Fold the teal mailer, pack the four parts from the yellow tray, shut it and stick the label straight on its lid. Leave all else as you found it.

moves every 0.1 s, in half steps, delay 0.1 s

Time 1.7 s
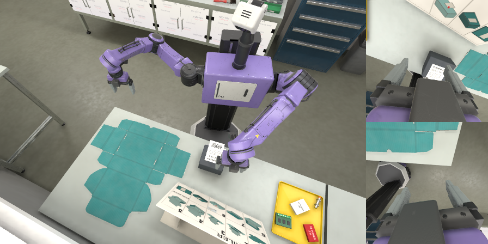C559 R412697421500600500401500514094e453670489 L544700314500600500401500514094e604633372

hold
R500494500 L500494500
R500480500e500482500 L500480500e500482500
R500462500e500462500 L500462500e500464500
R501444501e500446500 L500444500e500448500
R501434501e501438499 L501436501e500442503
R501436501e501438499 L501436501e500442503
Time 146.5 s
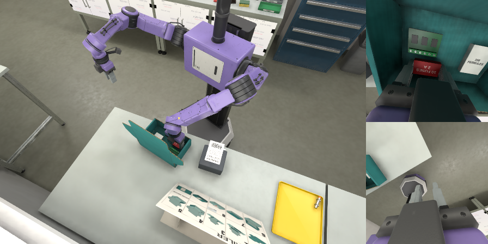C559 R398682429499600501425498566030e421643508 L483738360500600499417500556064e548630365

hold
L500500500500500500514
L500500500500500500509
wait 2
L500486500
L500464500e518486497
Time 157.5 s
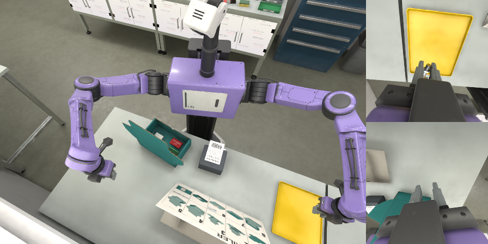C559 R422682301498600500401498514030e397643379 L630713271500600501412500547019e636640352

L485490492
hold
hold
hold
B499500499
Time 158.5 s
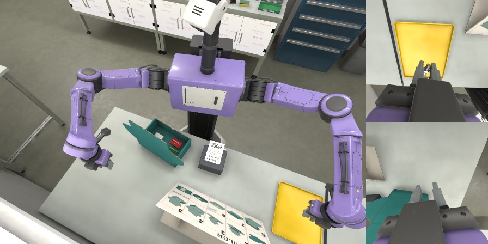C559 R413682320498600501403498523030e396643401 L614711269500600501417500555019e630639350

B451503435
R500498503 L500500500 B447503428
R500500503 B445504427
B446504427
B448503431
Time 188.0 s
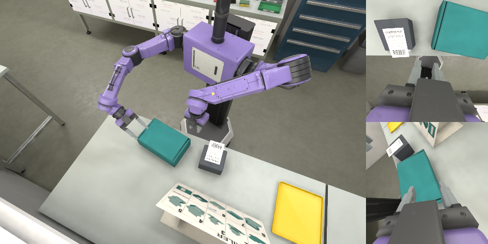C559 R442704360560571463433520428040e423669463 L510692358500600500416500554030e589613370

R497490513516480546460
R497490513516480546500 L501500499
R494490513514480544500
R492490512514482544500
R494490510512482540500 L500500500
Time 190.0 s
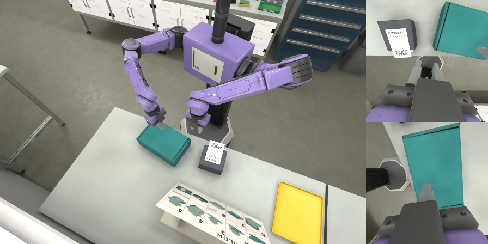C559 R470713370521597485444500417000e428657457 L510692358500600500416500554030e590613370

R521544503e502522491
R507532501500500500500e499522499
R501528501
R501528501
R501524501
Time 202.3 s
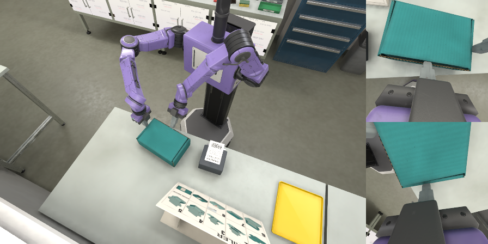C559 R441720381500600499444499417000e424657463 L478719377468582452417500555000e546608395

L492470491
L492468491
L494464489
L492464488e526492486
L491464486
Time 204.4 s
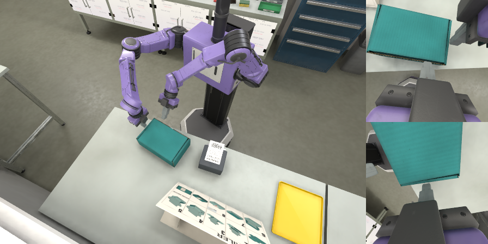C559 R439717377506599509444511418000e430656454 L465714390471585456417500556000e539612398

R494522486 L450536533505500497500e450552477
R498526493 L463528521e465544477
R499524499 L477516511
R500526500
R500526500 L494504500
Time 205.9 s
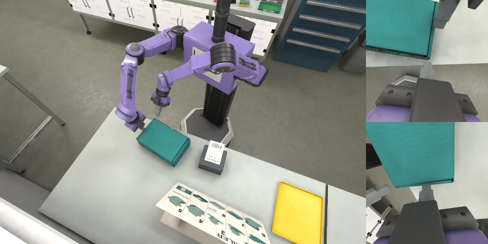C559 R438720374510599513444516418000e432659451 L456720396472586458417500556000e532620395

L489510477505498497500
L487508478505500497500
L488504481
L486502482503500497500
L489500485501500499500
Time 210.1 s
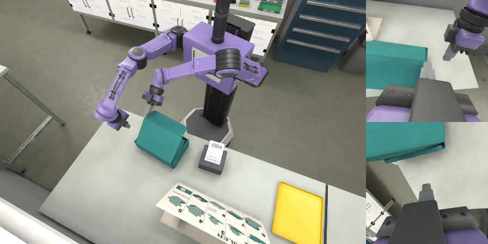C559 R419715377514597520446524419000e436660446 L445697379458564436417500555000e537619388

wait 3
L501498501
L504498504
L503498505
hold
hold
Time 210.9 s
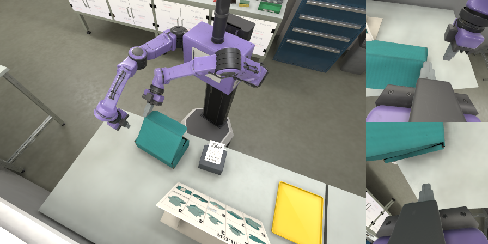C559 R419715377513597520446524419000e436660446 L446697379457564436417500555000e537618389

hold
L509484516
L522468536
L545452561505498497500e534462516
L567448575512496492500e548456513
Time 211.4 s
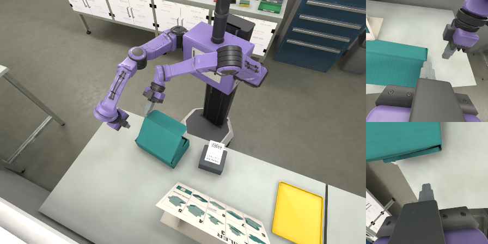C559 R418716377514597520446524419000e436660446 L449693384458565437417500555000e539615391

L592462568519496488500e562458496
R503498500 L612484546523496483500e574462477
R507494501494508500500 L622510507522496485500e581474457
R517488502489516501500 L623530473516496488500e587486441
R527478508483526501500 L622544450514498491500e591498434
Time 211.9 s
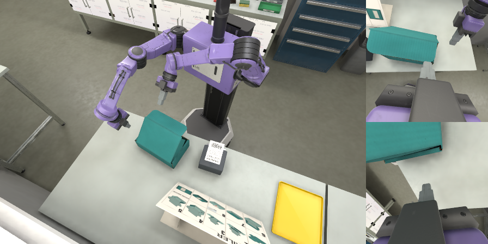C559 R419715377514597518443522421000e434659448 L469690391465576445416500554000e554608386

R538470512477532501500 L620548443512498492500e592508432
R543466514475538502500 L609544447511500491500e587512438
R549464514473540500500 L595540453509500492500e578516449
R549462514472542499500 L573532463e561516461
R546462514472540499500 L554524473504498496500
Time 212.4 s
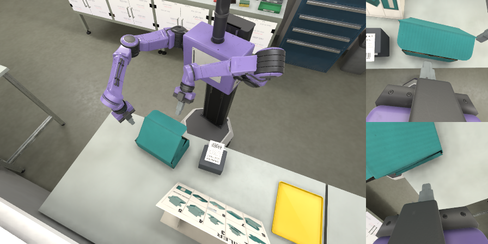C559 R428708379514599497425509435000e424653465 L490698381468581450416500554000e571610374

R542466513474536499500 L532514485503498497500
R535470512480532498500
R527478508484524500500 L505502497
R520484507489518498500
R513490503493510499500
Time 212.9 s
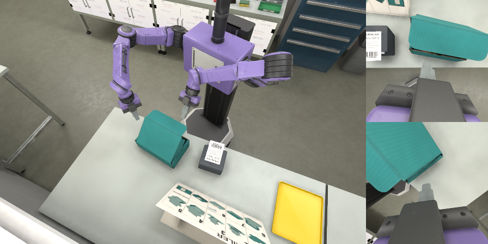C559 R435703381512597480413500451000e420649476 L494700379469582451415500553000e574611372

hold
hold
hold
hold
R500504503499498501500 L507500493503508497500
R502508504496494502500 L516498485508516494500
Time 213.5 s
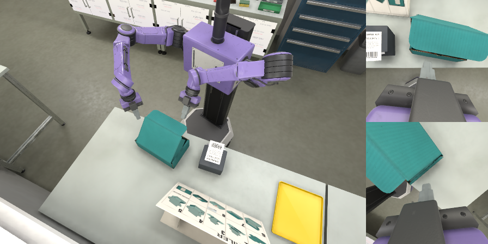C559 R435702382511597478412500453000e420649477 L494700379469582452416500554000e575611372

R503512505493490502500e491518516 L528498474513526488500
R503514505490488505500 L537498464516534485500
R505516507490486505500 L543498458519540482500
R503516508489486506500 L543496458519542482500e601576453
R502518510488486505500 L540498458517544483500e591578461
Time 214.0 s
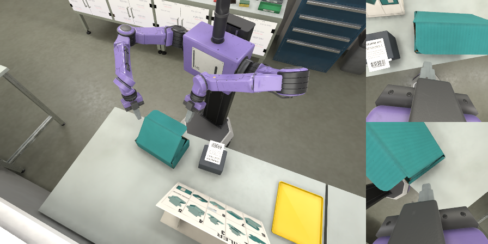C559 R436705383510596474416494446000e418652481 L501699372469590468430501572000e592622362

R502516510488486505500 L537502458515546484500e578574470
R502516510489486504500 L530508460511548488500
R503518508489486504500 L522516460505548491500
R505518510489486504500 L516520461502550494500
R503518508488486505500 L512524462500550497500
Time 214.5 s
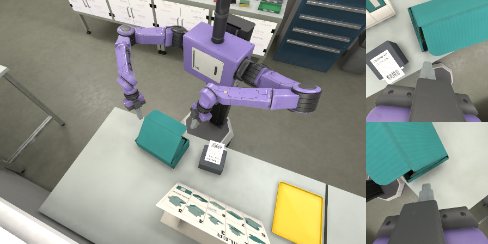C559 R436709385511594467422487439000e417656486 L507701364469594485457500590000e605636357

R504518511489484506500 L509524463500550500500
R503518508489484506500 L509526465500550500500
R503518508490486505500 L509524463500550500500
R505518510489486504500 L508526464497552500500
R502518510489486504500 L505532464496550502500
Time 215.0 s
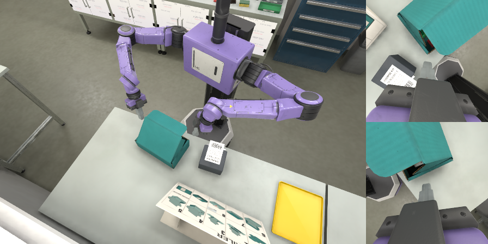C559 R437712387511591461429480433000e416659491 L509706356466594497491500600000e611645355

R505518510488484505500 L498538466490550505500
R503526508489486506500 L491548468483546507500
R509534505490486505500 L484556470478544510500e496534489
R509542502e498526509 L480562471474542511500
R511548499496494502500 L476564473472540513500
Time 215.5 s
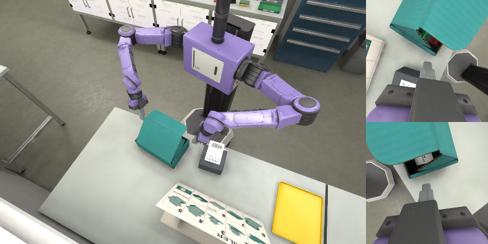C559 R438717388512589456436473428000e415661494 L507714350462593500521509597000e611649354

R510546495 L479558476475536513500
R510540495 L480550480477530511500
R507530495 L484538485481524510500
R508522497 L487528491486516506500
R512514492 L483516501493510505500
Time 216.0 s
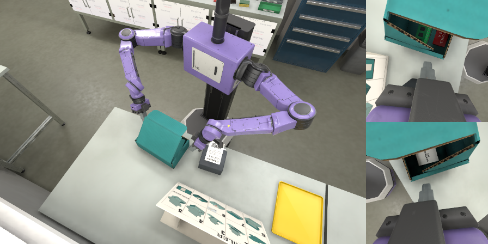C559 R440726387512588455438471427000e415666493 L503726346454589494542527587000e609655352

R520508486 L478508510
R522502485 L477502514
R520498486 L479500511
R511494491504500496500 L486494506504500498500
R502486491509500492500 L490488499509500492500
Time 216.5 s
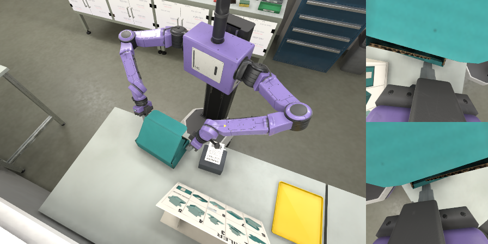C559 R443727385512589455437472427000e415665490 L499726347454588494543528586000e605654351

R499476486518500486500 L488476495518500489500
R496468483523500483500 L485468490525500484500
R494462479530500478500e512486438 L484462485530500481500
R493458475533498475500 L482458481534500480500
R490458472534498474500 L479458479538500478500
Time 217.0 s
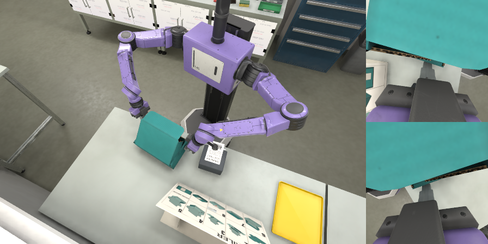C559 R441721382522593471435491425000e417662481 L497721345464593508545509589000e598651349

R488458471534498474500 L477458477538500478500
R487462470534500474500 L476460479537500479500
R487464470533500475500 L476464479534502480500
R488470471528500477500 L476468479532500483500
R490474472526500480500 L478472480529500486500
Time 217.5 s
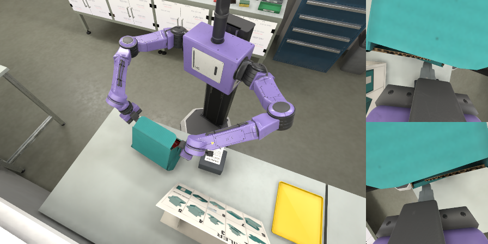C559 R438714377537593493436520426000e423659464 L494714339479593531544480588000e584648348

R494482479 L482480487521500492500
R501490487 L488488495512500495500
hold
R507498498500500497500
hold
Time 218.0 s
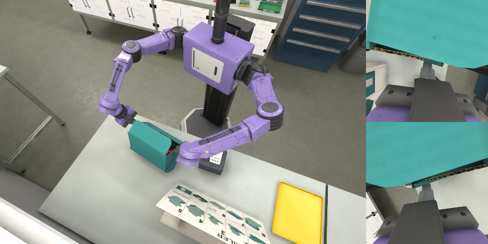C559 R436712374542591500437529428000e427659457 L492712337484591539543471586000e577649348

hold
L496498504
R508502499497500500500 L499502507499500504500
R513508506490500505500 L502506513492500509500
R518516513481500510500 L508514521482500514500e551504497
R524522521473500516500 L512520529474500520500
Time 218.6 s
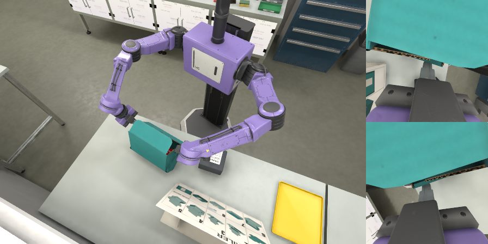C559 R437713375540592498437526427000e427659458 L493713338482591537543474586000e578649348

R524528527466500520500e456510592 L515526535469500523500
R527532530460500524500e459516595 L516532536463500526500
R527536530458498524500e465518597 L516536536462500528500
R526538528459498522500e473518588 L515538535462500528500
R524538524462498522500e480522573 L513536530466502526500
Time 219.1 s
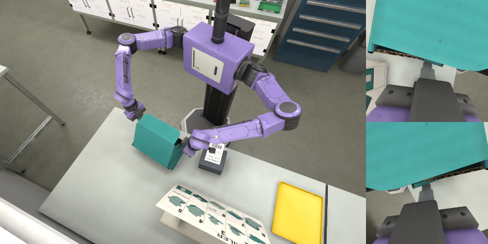C559 R441720381524593474435495424000e417661479 L497720344467594511545505589000e596650349

R521534519467500519500 L510534528470502524500
R519528514471500517500 L507530522474502520500
R516524512475498513500 L505526518480502517500
R510516509482498508500 L505518512485502514500
R503510508 L507510507
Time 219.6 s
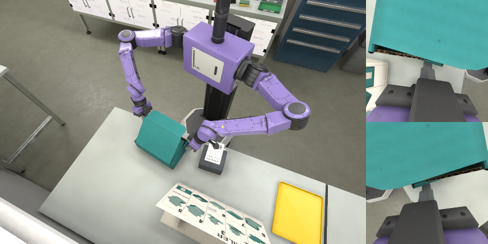C559 R443726384513589456437473427000e415664489 L499726347455589495544527586000e604652351

R494502510 L514502499
R481496515 L523494489
R472486513501504496500 L526482489504494498500
R468476503505510486500 L525472498509486492500
R466468494508516475500 L523462510513476488500
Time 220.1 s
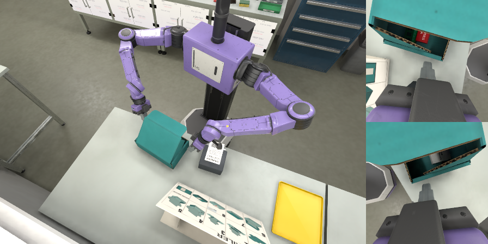C559 R440725387514588455435474428000e415664493 L503724346454589494541527587000e609653352

R462464485512520468500 L524456518520470483500
R461460481513524464500 L524452521522466482500
R460458478513526461500 L524448524524464482500e498474506
R462458477513526461540 L524450527523462480500
R464460474513526461540e504506466 L522452530523460480500
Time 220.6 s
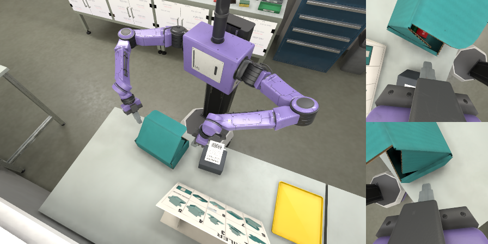C559 R432718383527587459422495438003e415663490 L507716349464593498524511596000e609649353

R466464469513526461540e506504460 L516462533519458482500
R468470466513526461540e507504456 L508470536513456485500
R471472463513526461500e510502450 L502480540509454487500
R474474461513526461500e512502447 L500484543505454488500
R475476462513526461500e512510444 L497488546504452490500
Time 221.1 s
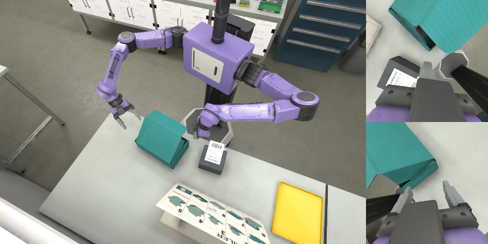C559 R425711376544581461414526455080e417663480 L509709357476597498492499600000e605641355

R475476459513526461500e516508442 L497490546504452490500e475458504
R484480454513526461500e520510438 L496492544504452490500e458450511
R499484443513526461500 L496492547504454490500e457450515
R523490429513526461500 L487492548504454490500e443444519
R545496417515526462500 L473492554504452490500e428442521
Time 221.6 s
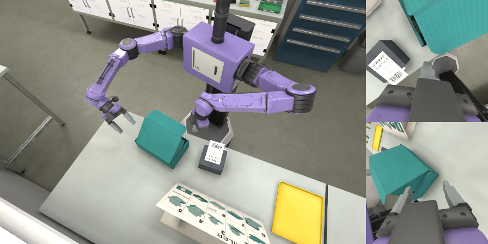C559 R423707366558570460419553474080e422665466 L508707367484599494459499591000e597631357

R557502412513524464500 L453496562502452491500e405442526
R559504416512522468500 L426500571502452494500
R550506429510518474500 L408502579504454496500
R539504447506514481500 L396504584505454497500e357460550
R526502464503510487500 L399504581505458497500e366474552
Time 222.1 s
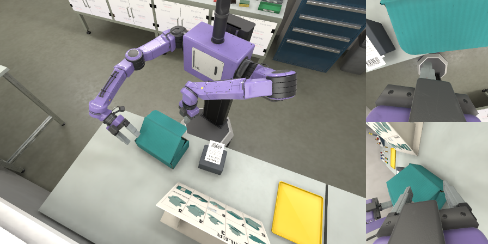C559 R434707350567560457430571490080e431669451 L494707380492599492432500573000e573619364

R516502479 L407504572504462498500e383486551
L423504560503468500500e409494545
L442504545503476500500
L462502531503484500500
L480500517
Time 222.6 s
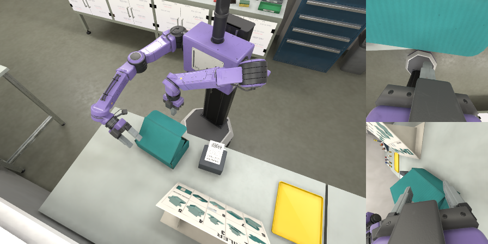C559 R436708348567559455432573493080e433670449 L480708391495600492418501557000e556617372

hold
hold
hold
R520514499499498501500
R541528496496496502500
R558540492495494503500
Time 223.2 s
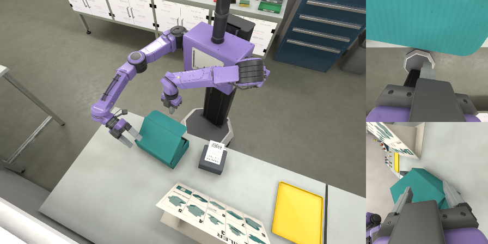C559 R437708348567559455432572492080e432670450 L478707393495600493417500555000e554617374

R559542491493494505500
R547530496493492505500
R530518502493494505500
R516506509490492505500
R509502511488490508500
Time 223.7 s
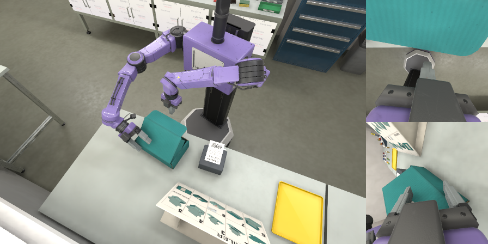C559 R446715347568559456430570486080e431672452 L478708393495600493417500555000e554617374

R506502511486488509500
R506502511485486511500
R505502510485486511500
R503502508486488509500
hold
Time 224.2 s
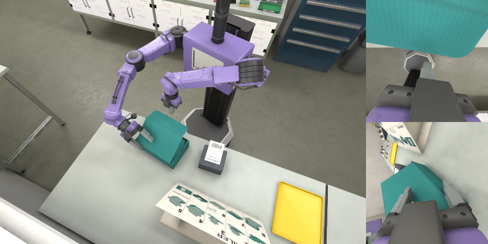C559 R448715349568559456427563473080e429672455 L478708393495600493417500555000e554617374

hold
R501502501499498501500
hold
hold
hold
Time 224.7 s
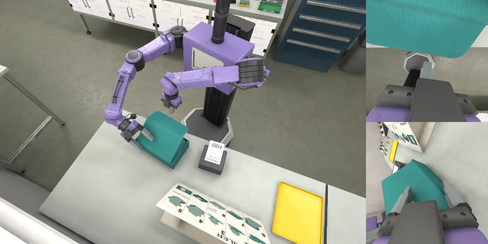C559 R448715349568559456427561469080e428673455 L478708393495600493417500555000e554617374

L497500497493500505500
L494500495486500509500
L490500491486498509500
L488498489
L490496491507498495500
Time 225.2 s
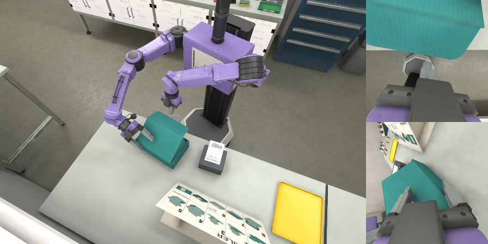C559 R448715349568559456427561469080e428673455 L477708392491599487416500555000e553616376

R500500500 L492494491520500486500
L495494493531500480500
L497492495536500478500e486548461
L497492495537500477500
L497490495537500477500
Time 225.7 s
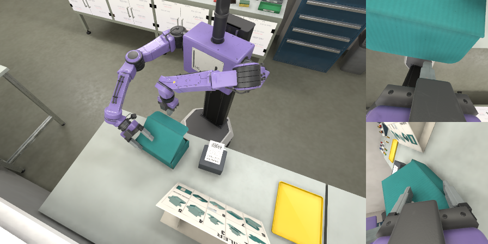C559 R448715349568559456427561469080e428672455 L476706390503600505416500555000e551623370

L497492495531500480500
L496496496525500484500
L492510491515500489500
L489524482507500495500
L488530481495500503500
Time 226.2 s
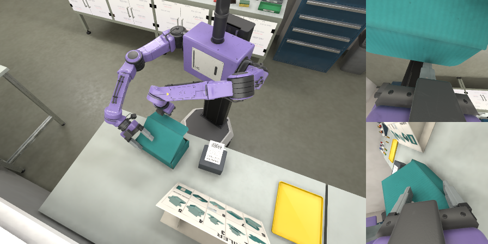C559 R448715349568559456427561469080e428672455 L475707389514597521416500555000e547629368

L489530482485500511500
L492524485475500516500e509486502
L492518488471500520500
L488516481473500519500
L483516474475500516500
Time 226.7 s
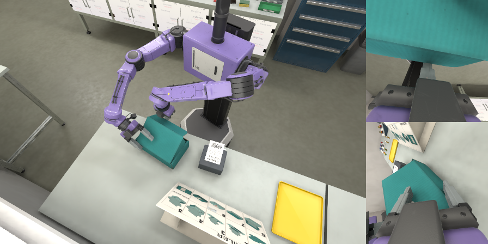C559 R448715349568559456427561469080e428672455 L473712385505600507416500555000e548627368

L478510464482500511500
L475504459
L472496456
R503508503497496503500 L475494459499500501500
R504508504491490508500 L484500475
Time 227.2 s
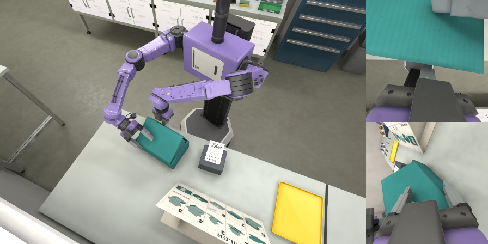C559 R448715349568558455427561469080e428672455 L468713378500600500416500555000e546628369

R505506507482484514500e494512510 L497510495e497510495
R505506510477480517500 L505514507
R504508511474478517500 L506512511
R504508511474478517500 L508506512
R502510513474476517500 L509498514
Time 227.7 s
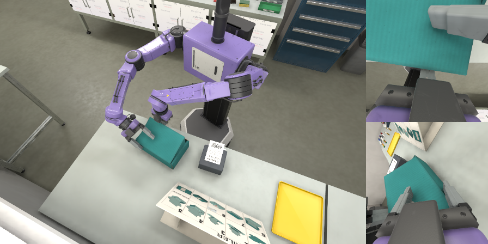C559 R448716351568559455427548452080e427675458 L468715379500600500416500555000e546629368

R504510514471474520500 L515490522
R502512515470472522500 L520482531
R501512514469472520500 L522466536
R498512514469474520500 L520452531e522472509
R499510513473476519500 L514442520e522474509
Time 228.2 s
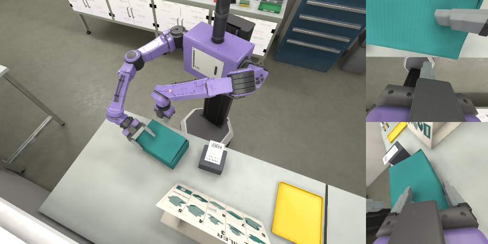C559 R449718353568559456431529433080e426676460 L471711383500600500416500555000e548625370

R499510510477480517500 L512442505501500499530e523478504
R499510507480482514500 L531450480e541480493
R498508506484486512500 L555460456e565484478
R499506504489490509500 L575468436500500500500e586488469
R499504501 L586472427e596492467
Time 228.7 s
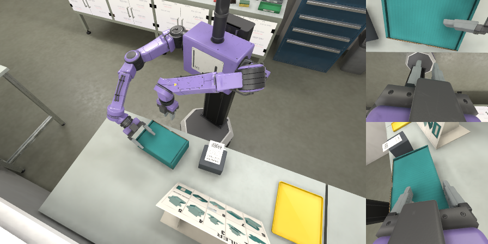C559 R448719356568558456439510421080e425678462 L479700380500600500416500555030e559620368

R496502499503502500500 L589476424e599496470
R491494495511510494500 L590476422e598500474
R483480493519518488500 L589476424e598506480
R474460493525522484500 L589476424e595510483
R465432504524518491500 L581476433e586512488
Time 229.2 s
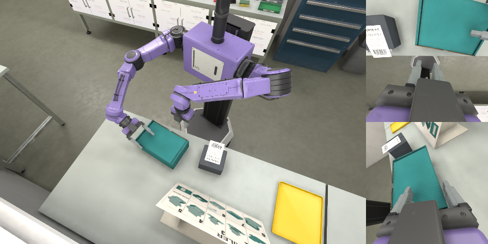C559 R446716355568559456435520427080e425677461 L497695364499600500416499555030e579620363

R461412514517508502500 L570480442e572512491
R467424519514498518500 L554486454e553510494
R478450518513488530460 L538490467e538508496
R490476515514484539460 L523494480
R495488512514482544460
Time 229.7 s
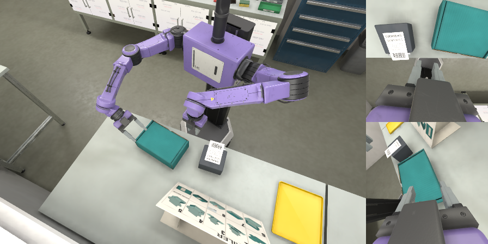C559 R440704358560571463433520429040e425666460 L508692355499600500416499555030e591622361

R495490512513480546460
R497490513514480547500
R494490513516480546500
R495490512514482544500e521462476
R494490510512484540500e519470479
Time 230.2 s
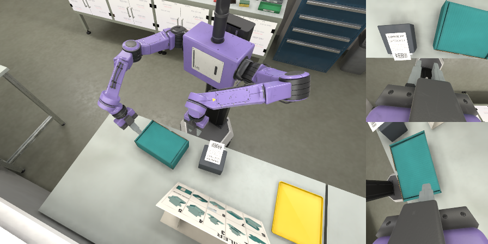C559 R440702360539590478439507421000e429656455 L508692355500600500416500555030e591622361

R495490509511486536500
R496492507507488528500
R498494506507492519500
R499498504505494512500
hold
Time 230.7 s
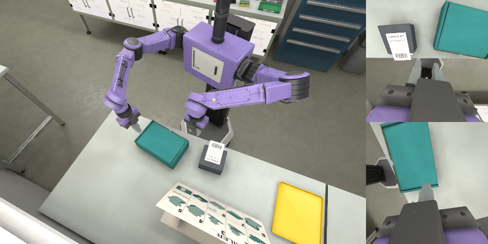C559 R439701361523596485445500417000e431652453 L508692355500600500416500555030e591622361

hold
hold
B499500501
B492500510
B478499526
